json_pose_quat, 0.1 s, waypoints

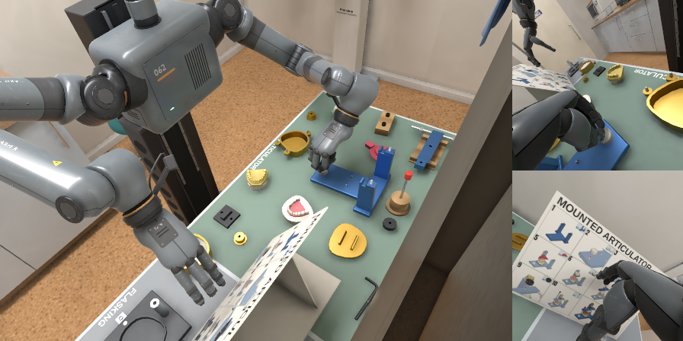R 467 -359 199, -1 0 -100, 98 -17 -1, 96, tips 17 -13 122, 29 106 123, 6 107 125, -18 107 121. L 484 91 53, -1 -3 -100, 26 97 -3, 0, tips 18 -42 122, 24 -56 123, 6 -56 123, -13 -40 65. Base. Camera 789 -472 766, -47 47 -75, 80 59 -14
{"right": {"position": [0.467, -0.359, 0.199], "rotation": [0.003, -0.766, -0.643, 0.002], "gripper": 0.096, "thumb": [0.017, -0.013, 0.122], "index": [0.029, 0.106, 0.123], "middle": [0.006, 0.107, 0.125], "ring": [-0.018, 0.107, 0.121]}, "left": {"position": [0.484, 0.091, 0.053], "rotation": [0.003, -0.130, -0.991, 0.015], "gripper": 0.000, "thumb": [0.018, -0.042, 0.122], "index": [0.024, -0.056, 0.123], "middle": [0.006, -0.056, 0.123], "ring": [-0.013, -0.040, 0.065]}, "base": [0.000, 0.000, 0.000]}

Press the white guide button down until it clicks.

{"right": {"rotation": [0.003, -0.765, -0.644, 0.001]}, "left": {"thumb": [0.018, -0.044, 0.121], "index": [0.024, -0.054, 0.123], "middle": [0.006, -0.055, 0.123]}}
